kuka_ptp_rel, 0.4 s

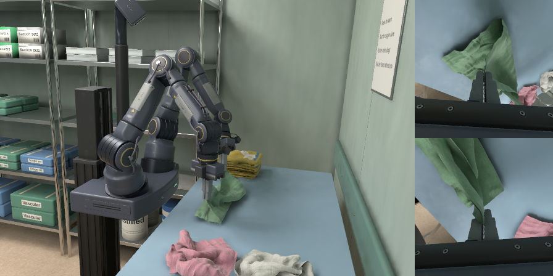R joints -65 52 -82 118 40 55 -98, 384 -189 940, 1 1 -100, 89 -45 0, 2. L joints -33 20 -32 127 39 31 19, 377 91 943, 16 -49 -86, 73 -53 43, 2. Torso joints 513. Base. Camera 664 -1243 1409, -25 94 -24, 96 27 3

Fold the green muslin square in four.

R: PTP_REL {A1 1.10, A2 1.18, A3 0.15, A4 -8.04, A5 -4.83, A6 5.28, A7 -2.96}
R: GRIP(0.1)
L: PTP_REL {A1 -1.20, A2 3.10, A3 -2.95, A4 -10.24, A5 -3.54, A6 11.54, A7 10.13}
L: GRIP(3.5)
SET_torso({t1 -0.8})
